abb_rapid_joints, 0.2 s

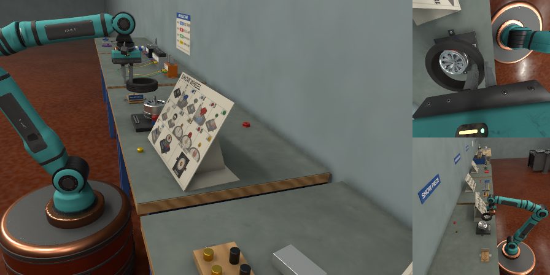R joints -36 -31 113 0 98 -102, 281 159 209, 0 0 -100, -67 -74 0, 14. Base. Camera 1121 -893 535, -38 84 -40, 90 43 4
MoveAbsJ [-35.9,-30.8,113.0,-0.2,97.8,-102.1], vmax, fine, tool0;
g_MoveTo 14.5;
Set_base [0.0,0.0,0.0];

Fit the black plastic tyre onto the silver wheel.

MoveAbsJ [-35.8,-30.8,112.9,-0.1,97.7,-102.1], vmax, fine, tool0;
g_MoveTo 6.8;
Set_base [-6.9,24.4,-1.1];
